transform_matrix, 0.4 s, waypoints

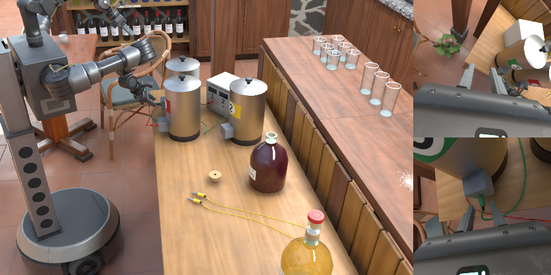R 556 -47 79, 64 5 -76, -34 -88 -35, 35. L 568 217 371, 57 -24 -79, -10 -97 22, 34. Base. Camera -232 -1874 1180, 43 71 -56, 85 -52 0
right matrix: 0.688 -0.336 0.643 0.556 -0.478 -0.876 0.055 -0.047 0.545 -0.345 -0.764 0.079; gripper: 0.035
left matrix: 0.816 -0.099 0.569 0.568 0.047 -0.970 -0.237 0.217 0.576 0.220 -0.787 0.371; gripper: 0.034
base: 0.000 0.000 0.000

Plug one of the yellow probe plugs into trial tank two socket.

right matrix: 0.559 -0.622 0.548 0.534 -0.784 -0.611 0.106 -0.093 0.269 -0.489 -0.830 0.170
left matrix: 0.817 -0.099 0.569 0.569 0.047 -0.971 -0.236 0.216 0.575 0.220 -0.788 0.371
